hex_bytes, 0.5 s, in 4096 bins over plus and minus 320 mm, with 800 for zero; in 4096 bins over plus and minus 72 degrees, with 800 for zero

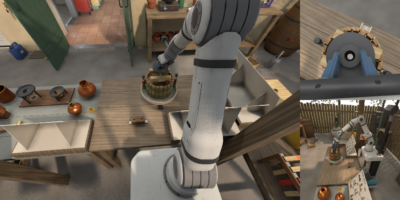R 71 521 666, -28 87 41, 82 -1 57, 39. Base. Head -5 53. Camera 819, 0 80 60, 100 0 0

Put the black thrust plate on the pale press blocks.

7938008B28017FC801BD8800800800800800
